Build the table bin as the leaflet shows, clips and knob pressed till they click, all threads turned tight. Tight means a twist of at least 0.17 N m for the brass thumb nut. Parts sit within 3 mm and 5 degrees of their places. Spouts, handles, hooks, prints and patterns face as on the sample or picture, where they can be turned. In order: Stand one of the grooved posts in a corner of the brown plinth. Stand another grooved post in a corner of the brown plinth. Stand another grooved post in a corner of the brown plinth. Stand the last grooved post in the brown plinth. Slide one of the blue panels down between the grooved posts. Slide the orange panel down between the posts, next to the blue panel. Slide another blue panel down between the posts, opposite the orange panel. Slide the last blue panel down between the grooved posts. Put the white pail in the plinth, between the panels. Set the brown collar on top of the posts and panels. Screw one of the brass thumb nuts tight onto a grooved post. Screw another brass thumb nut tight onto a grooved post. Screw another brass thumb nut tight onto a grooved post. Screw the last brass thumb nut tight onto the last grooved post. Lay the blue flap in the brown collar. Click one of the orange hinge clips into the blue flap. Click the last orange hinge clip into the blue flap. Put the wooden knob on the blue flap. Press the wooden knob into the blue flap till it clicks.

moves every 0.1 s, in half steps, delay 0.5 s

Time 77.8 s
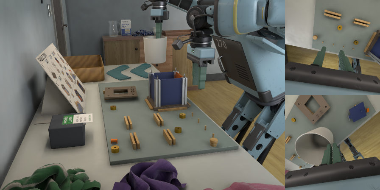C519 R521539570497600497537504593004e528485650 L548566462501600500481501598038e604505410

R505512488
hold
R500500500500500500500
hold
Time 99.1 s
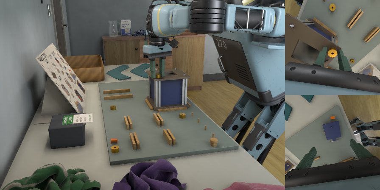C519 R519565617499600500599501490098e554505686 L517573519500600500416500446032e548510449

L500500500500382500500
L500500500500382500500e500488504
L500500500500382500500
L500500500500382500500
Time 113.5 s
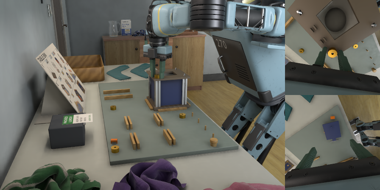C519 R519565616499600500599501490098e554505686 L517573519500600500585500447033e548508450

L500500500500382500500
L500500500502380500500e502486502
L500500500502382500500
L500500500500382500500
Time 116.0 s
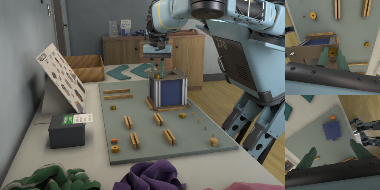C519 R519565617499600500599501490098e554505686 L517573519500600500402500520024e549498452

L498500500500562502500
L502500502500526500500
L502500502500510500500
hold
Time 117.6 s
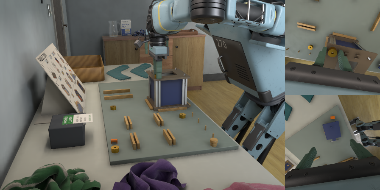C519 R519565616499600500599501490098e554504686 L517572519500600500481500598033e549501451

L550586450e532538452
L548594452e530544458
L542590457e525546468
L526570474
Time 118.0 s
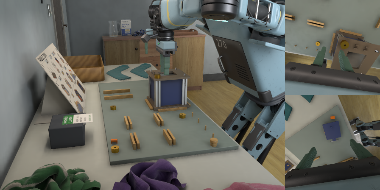C519 R520565616499600500599501490098e554504686 L526568511500600500481500598037e556499441

L513548489
L502522498
hold
hold
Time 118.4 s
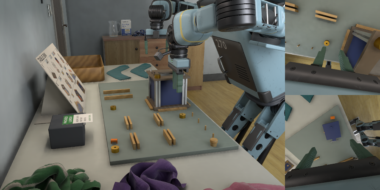C519 R519565617499600500599501490098e554505686 L537584500500600500481500598037e563507431

L500500500
L500502500
L500514500500498500500
L500530500
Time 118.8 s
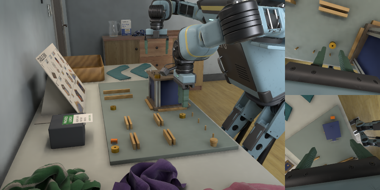C519 R519565617499600500599501490098e554505686 L541595497500600500481500598037e565513429

L500546500
L500554500
L500544500
L500524500e493508507
L500508500498500500500
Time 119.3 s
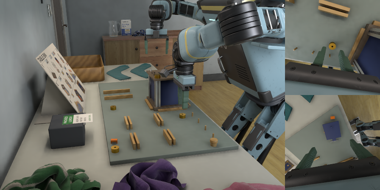C519 R519565617499600500599501490098e554505686 L541597497500600500481500598037e565514429

hold
hold
L500500498500500500478
hold
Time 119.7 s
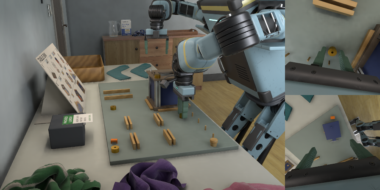C519 R519565616499600500599501490098e554505686 L541607497500600500481500598037e563520430

L500500500
hold
hold
L500500500502500500491
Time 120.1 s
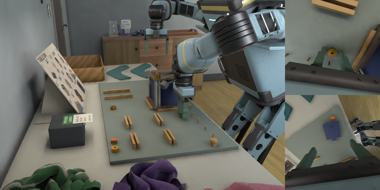C519 R519565617499600500599501490098e554505686 L541608497500600499480501598037e562520431

hold
L500500500500500500500
hold
L500498500
L500488500
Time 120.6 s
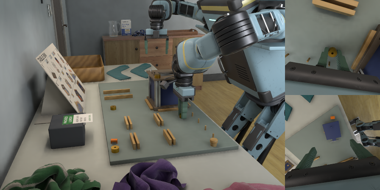C519 R519565617499600500599501490098e554505686 L541608497500600499481501598023e563520431

L500472500
L500444500
L500416502500496500500
L503398514500478500500e508442497
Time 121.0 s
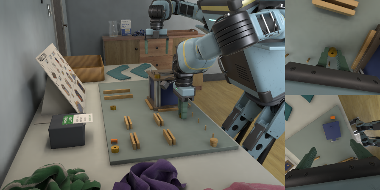C519 R519565617499600500599501490098e554505686 L541608497500600500481500598023e563520431

L508392531500458500500e497440510
L508392547500440500500e484438529
L511398557500426498500e475440538
L515418567500424498500e470444552
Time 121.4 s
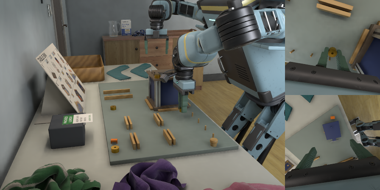C519 R519565616499600500599501490098e554505686 L541599497500600500480500598023e564516429

L516444576500430500500e463450561
L516476578500440500500
L512492571502448500500
L510510547502466500500
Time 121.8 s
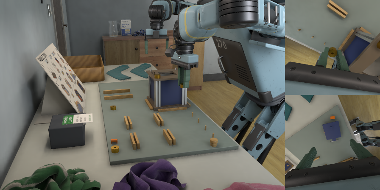C519 R519565616499600500599501490098e554505686 L542576504500600499447500585023e564504431

L504518520500484500500
L502514506
hold
hold
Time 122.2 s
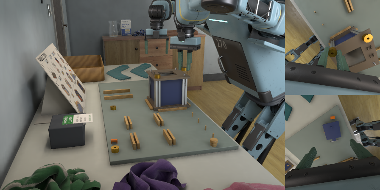C519 R519565617499600500599501490098e554505686 L545565520500600499413501549023e556493444

L500504498502494500500
L498508498502488500500
L498512498500488500500
L500514500500490500500
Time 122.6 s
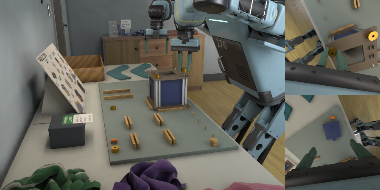C519 R519565616499600500599501490098e554505686 L546568525500600499408501539023e551493451

L500516500
L500514500
L500508500
hold
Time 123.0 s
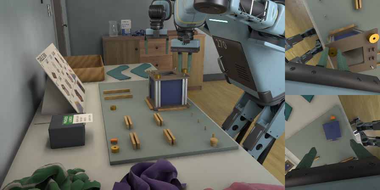C519 R519565616499600500599501490098e554505686 L546569525500600500406500534023e551494450

hold
L500502500500550500500e500500498
L498502500500600500500
L500502500500618500500
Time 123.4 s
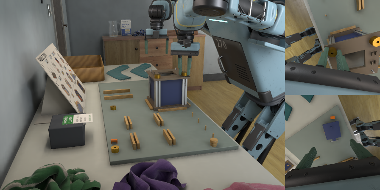C519 R519565617499600500599501490098e554505686 L546572525500600500405500530023e551496450

L500502500500618500500e496510496
L500502500500620500500
L500502500500620500500
L500502500502618500500e500508496
L500502500502618500500
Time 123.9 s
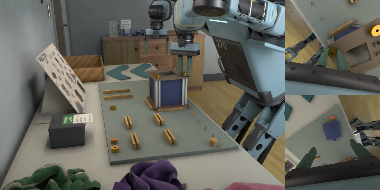C519 R520565617499600500599501490098e554505686 L546572525501600500422501562023e550497450

L500502500500620500500
L500502500500618500500
L500502500502618500500e500510494
L500502500502618500500
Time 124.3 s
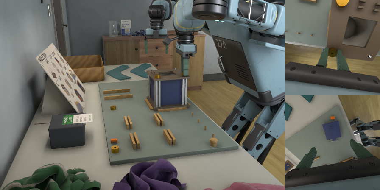C519 R519565617499600500599501490098e554505686 L546572525500600500499500600023e550499450

L500502500500620500500e500506494
L500502498500620500500
L500502498500618500500
L500502498500618500500e498512496
